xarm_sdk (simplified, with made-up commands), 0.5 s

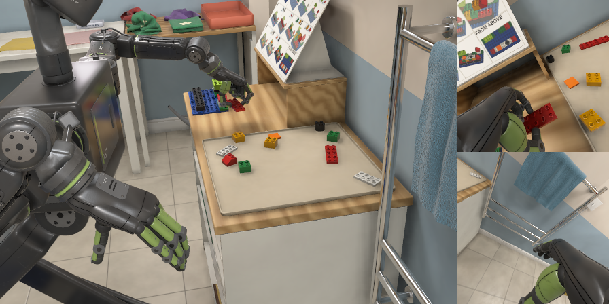R 240 -440 243, 0 0 -100, 100 0 0, 96, tips 15 -12 123, 21 106 124, 4 106 125, -13 107 122, -28 104 102. L 386 480 70, 3 -14 -99, -95 -31 1, 17, tips 17 -23 107, 18 -65 108, 6 -45 63, -10 -43 56, -22 -42 51. Base. Camera 391 -976 679, -3 88 -47, 100 0 -6
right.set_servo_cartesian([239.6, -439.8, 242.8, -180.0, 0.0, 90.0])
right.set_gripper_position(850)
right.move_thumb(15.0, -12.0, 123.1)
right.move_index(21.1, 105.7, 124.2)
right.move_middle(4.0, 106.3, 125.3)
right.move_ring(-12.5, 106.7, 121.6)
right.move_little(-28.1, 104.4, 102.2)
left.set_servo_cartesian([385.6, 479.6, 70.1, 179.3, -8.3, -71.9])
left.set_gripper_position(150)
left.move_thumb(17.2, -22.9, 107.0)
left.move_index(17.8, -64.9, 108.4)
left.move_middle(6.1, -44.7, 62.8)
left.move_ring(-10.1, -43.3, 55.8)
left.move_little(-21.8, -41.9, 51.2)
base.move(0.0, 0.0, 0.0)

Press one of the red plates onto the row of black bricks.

right.set_servo_cartesian([239.8, -439.9, 242.8, -180.0, 0.0, 90.0])
left.set_servo_cartesian([330.5, 585.5, 70.1, 179.9, -9.8, -75.3])
left.set_gripper_position(15)
left.move_thumb(17.3, -25.4, 105.5)
left.move_index(18.8, -58.0, 105.6)
left.move_middle(6.1, -44.7, 62.7)
left.move_ring(-10.2, -43.6, 55.5)
left.move_little(-21.1, -41.0, 52.0)
